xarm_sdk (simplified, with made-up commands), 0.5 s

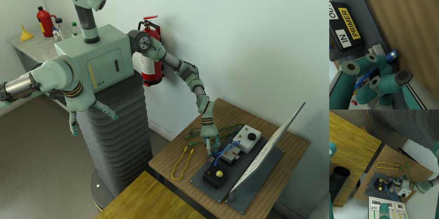R 338 -186 1277, -15 22 -96, -20 95 25, 142, tips 0 -82 147, 71 41 147, -71 41 147. L 515 277 831, 56 -33 -76, -83 -17 -53, 13, tips 0 -29 102, 7 0 145, -7 0 144. Base. Camera 1003 -361 1890, -58 43 -69, 63 78 -4
right.set_servo_cartesian([338.3, -185.7, 1277.4, 165.5, -5.7, -166.7])
right.set_gripper_position(850)
right.move_thumb(0.0, -81.8, 146.7)
right.move_index(70.7, 40.8, 146.7)
right.move_middle(-70.7, 40.8, 146.7)
left.set_servo_cartesian([515.0, 277.2, 831.4, -145.2, -21.4, -92.9])
left.set_gripper_position(76)
left.move_thumb(0.0, -28.8, 102.1)
left.move_index(7.4, -0.4, 144.6)
left.move_middle(-6.9, -0.1, 144.2)
base.move(0.0, 0.0, 0.0)

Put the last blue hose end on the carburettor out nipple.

right.set_servo_cartesian([338.4, -185.4, 1277.5, 165.4, -5.7, -166.7])
left.set_servo_cartesian([507.4, 280.6, 853.9, -144.6, -20.3, -92.2])
left.set_gripper_position(118)
left.move_thumb(0.0, -28.7, 102.1)
left.move_index(-12.6, 5.4, 132.3)
left.move_middle(11.2, 4.9, 133.0)
base.move(-0.1, 0.1, 0.0)
